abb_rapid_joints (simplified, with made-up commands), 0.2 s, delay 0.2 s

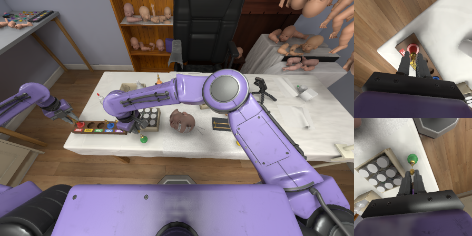R joints 110 -22 67 71 -37 -82 35, 376 200 128, 0 0 -100, -95 31 0, 10. L joints 126 80 37 80 -56 -88 -114, 460 578 88, 0 0 -100, 69 -72 0, 20. Torso joints 700. Base. Head 0 58. Camera 119 0 651, 53 0 -85, 0 -100 0
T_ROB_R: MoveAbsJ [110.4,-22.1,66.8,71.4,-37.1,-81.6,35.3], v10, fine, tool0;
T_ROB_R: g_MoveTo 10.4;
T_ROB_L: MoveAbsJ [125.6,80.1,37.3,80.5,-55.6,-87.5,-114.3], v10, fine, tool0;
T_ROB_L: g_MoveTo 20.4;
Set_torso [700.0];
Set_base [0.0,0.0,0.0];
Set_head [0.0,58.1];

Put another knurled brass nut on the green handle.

T_ROB_R: MoveAbsJ [103.5,-22.2,66.8,70.4,-44.2,-81.3,36.9], v150, fine, tool0;
T_ROB_R: g_MoveTo 0.0;
T_ROB_L: MoveAbsJ [129.2,79.1,32.5,80.5,-54.8,-86.3,-56.2], v100, fine, tool0;
Set_base [0.1,0.0,0.0];
Set_head [-0.1,57.9];
